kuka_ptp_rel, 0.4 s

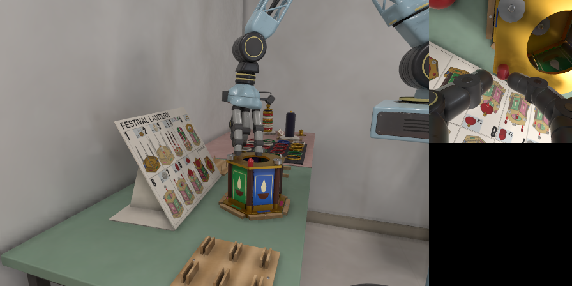R joints -16 27 18 125 -17 25 -90, 522 293 176, 7 7 -100, -73 68 0, 16, tips 0 -21 175, 30 95 176, 0 18 178, -30 95 176. Torso joints 564. Camera 108 1027 357, 55 -81 -21, -83 -57 0

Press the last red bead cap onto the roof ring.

PTP_REL {A1 0.94, A2 -2.83, A3 -6.21, A4 -7.42, A5 7.31, A6 10.80, A7 10.58}
GRIP(32.8)
SET_thumb({thumb_x 0.0, thumb_y -4.3, thumb_z 0.0})
SET_index({index_x 0.0, index_y 25.2, index_z -16.1})
SET_middle({middle_x 0.0, middle_y 4.9, middle_z -0.4})
SET_ring({ring_x 0.0, ring_y 25.3, ring_z -16.1})
